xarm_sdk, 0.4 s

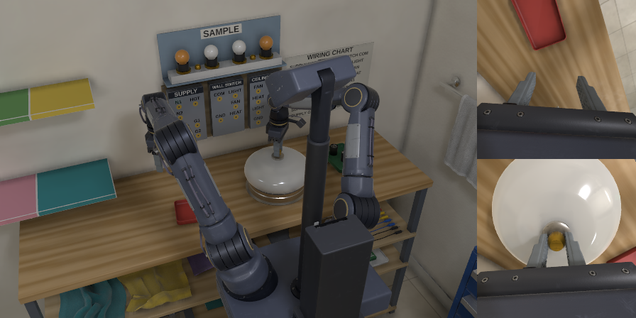R 516 -145 1027, 0 0 -100, -76 65 0, 25. L 476 294 1118, 0 0 -100, -84 54 0, 62. Base. Camera -819 460 2042, 77 -26 -58, -34 -94 -3
right.set_servo_cartesian([515.7, -145.4, 1026.6, 180.0, 0.0, -130.8])
right.set_gripper_position(194)
left.set_servo_cartesian([476.3, 293.7, 1118.4, 179.8, 0.0, -122.8])
left.set_gripper_position(477)
base.move(0.0, 0.0, 0.0)

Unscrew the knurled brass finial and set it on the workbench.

right.set_servo_cartesian([516.2, -144.8, 1027.0, 179.9, -0.1, -77.8])
right.set_gripper_position(171)
left.set_servo_cartesian([476.2, 293.7, 1118.5, 179.8, -0.1, -122.8])
